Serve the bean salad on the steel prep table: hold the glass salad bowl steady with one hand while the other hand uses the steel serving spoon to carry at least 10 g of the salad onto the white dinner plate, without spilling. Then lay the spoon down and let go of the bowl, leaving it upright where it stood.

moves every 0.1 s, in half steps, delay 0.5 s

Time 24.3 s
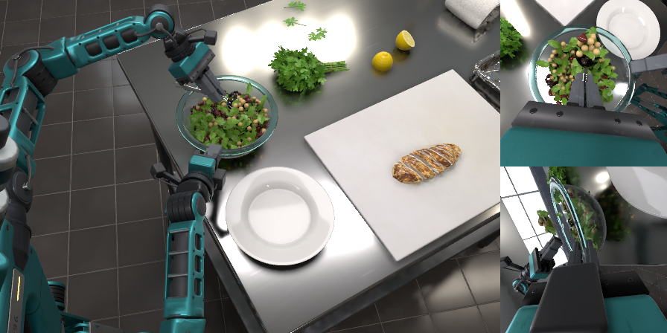C558 R484719396521541589491591460011e471705275 L486710427556577470453500412007e387684420

L529498463501538502500
L535500458503536500500
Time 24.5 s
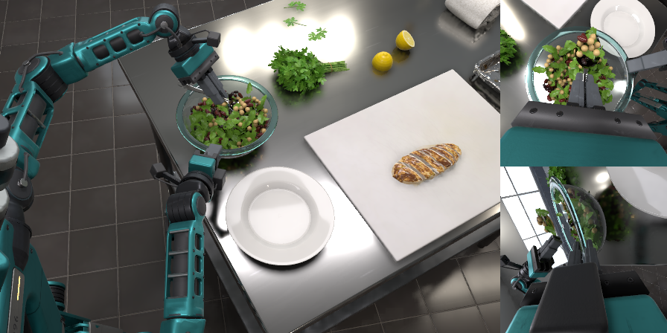C558 R484719396521541589491591460011e471705275 L487710425553577464444500417007e391688420

L541502456503534500500
L546504452504532502500
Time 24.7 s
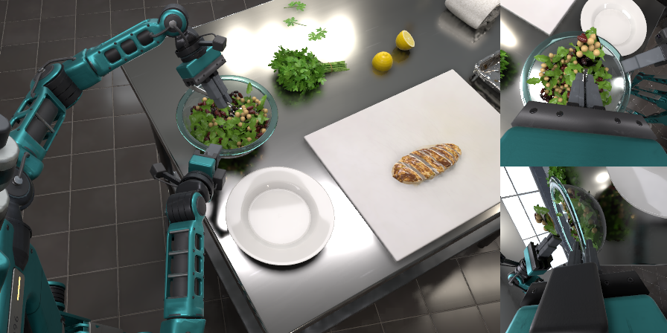C558 R484719396521541589491591460011e471705275 L489710422549577459436500423007e398693419

L550504451507530502500
L552504453507526502500
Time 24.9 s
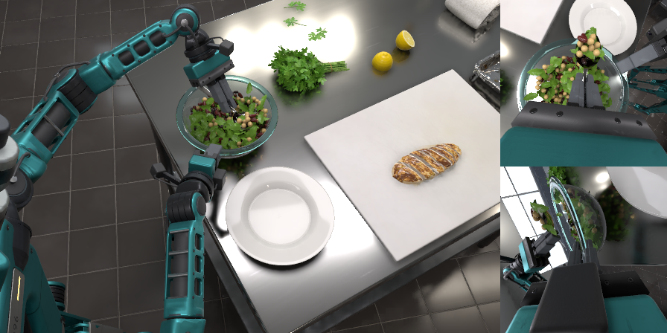C558 R484719396521541589491591460011e471705275 L492710418540577451423500436007e406695417

L554506453507522502500
L554508453510520502500
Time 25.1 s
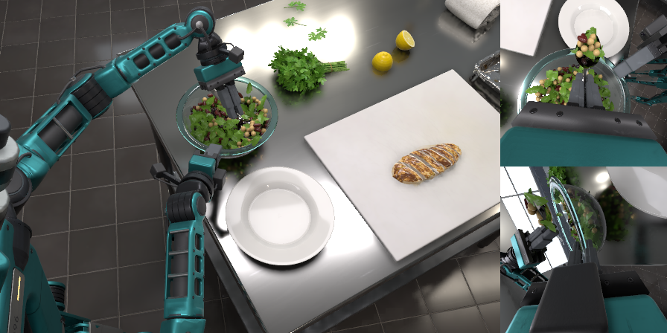C558 R484719396521541589491591460011e471705275 L497710413533578447415500448007e414696415

L551510455515520503500
L545514460521518504500e552470465
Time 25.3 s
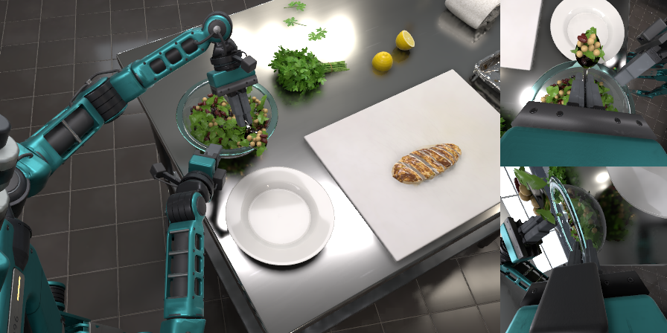C558 R484719396521541589491591460011e471705275 L501710409527579445410500456007e423695412

L528522472532510507500
L513528484540504508500
